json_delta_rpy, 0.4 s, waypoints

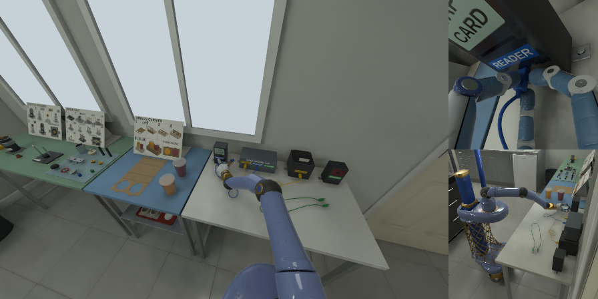R 789 359 43, 87 43 -24, -8 -36 -93, 15, tips 0 -12 145, 14 8 144, -12 13 145. Base. Camera 25 169 779, 77 16 -62, 20 -98 0

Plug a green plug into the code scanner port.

{"arm": {"position": {"x": -38.1, "y": -24.5, "z": 14.3}, "rotation": {"roll": -3.1, "pitch": 5.6, "yaw": -0.1}, "grip": 0.17, "thumb": {"thumb_x": 0.0, "thumb_y": -7.8, "thumb_z": 1.1}, "index": {"index_x": 2.8, "index_y": 2.0, "index_z": 2.6}, "middle": {"middle_x": -5.3, "middle_y": -3.1, "middle_z": 1.0}}, "base": {"forward": 0.1, "left": 0.1, "turn_left": 0.0}}
